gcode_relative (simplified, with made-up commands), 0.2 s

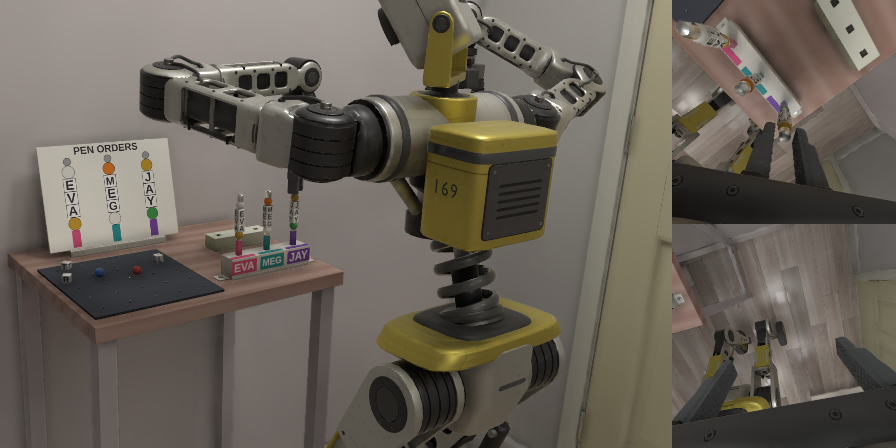R 278 -275 271, 0 0 -100, 0 -100 0, 110. L 375 32 153, 0 0 -100, 64 -77 0, 21. Base. Camera -796 860 501, 75 -60 -28, -61 -79 6

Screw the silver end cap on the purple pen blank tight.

T2 G91 G1 X0.0 Y0.0 Z0.0 A0.2 B0.2 C7.2 S20.9
